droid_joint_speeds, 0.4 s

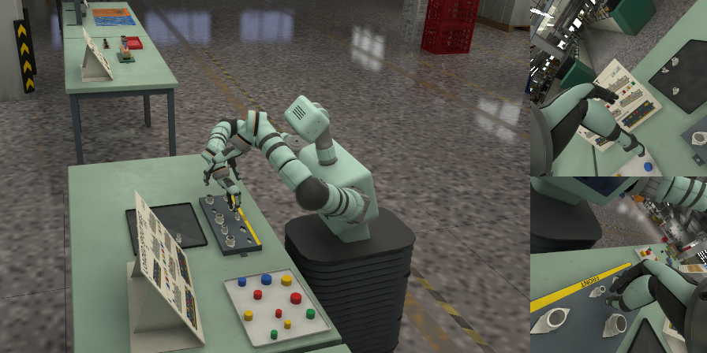R joints 98 72 -69 119 147 -72 -30, 423 -94 70, -2 4 -100, -37 93 4, 11, tips 13 26 105, 18 46 104, 3 54 105. L joints 131 66 -64 104 132 -122 109, 522 121 303, 0 0 -100, -100 0 0, 81, tips 13 10 103, 18 -89 104, 3 -90 105. Torso joints 115. Base. Camera 909 1563 1056, -31 -84 -44, -95 32 4

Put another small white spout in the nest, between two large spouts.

[0.21, -0.22, -0.22, -0.72, -0.31, 0.23, 0.45, 0.52, 0.000, -0.021, 0.000, 0.000, 0.027, 0.001, 0.000, 0.016, 0.000, 0.00, 0.00, 0.00, 0.00, 0.00, 0.00, 0.00, 0.00, 0.000, 0.000, 0.000, 0.000, 0.000, 0.000, 0.000, 0.000, 0.000, 0.001, 0.000, 0.000, 0.000]
